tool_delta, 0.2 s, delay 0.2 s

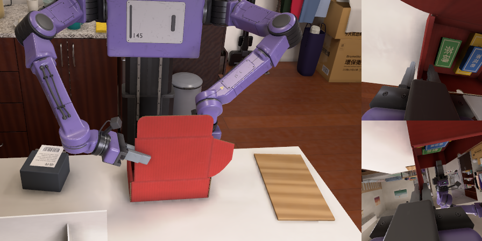R -54 705 973, 88 42 21, -23 -1 97, 9. L 127 804 1114, -1 100 0, -99 -1 -16, 34. Base. Camera 873, 4 51 86, 100 -7 0

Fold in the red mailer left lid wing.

R499500500501500500496 L513477433487501499493 B500500500
